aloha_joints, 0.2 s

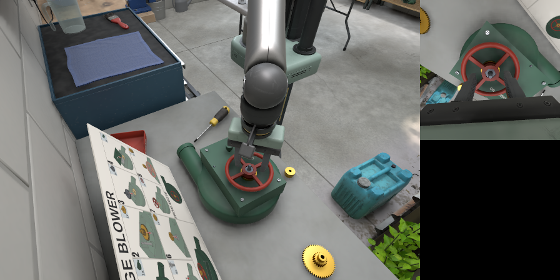R joints -45 51 9 70 -8 60 11, 452 499 158, 0 0 -100, 69 -72 0, 50. Torso joints 584. Camera 704 757 629, -32 -59 -74, -87 50 -2
[-0.794, 0.883, 0.156, 1.216, -0.139, 1.054, 0.195, 0.46, 0.584]

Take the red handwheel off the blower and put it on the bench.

[-0.794, 0.904, 0.153, 1.231, -0.143, 1.016, 0.196, 0.46, 0.584]
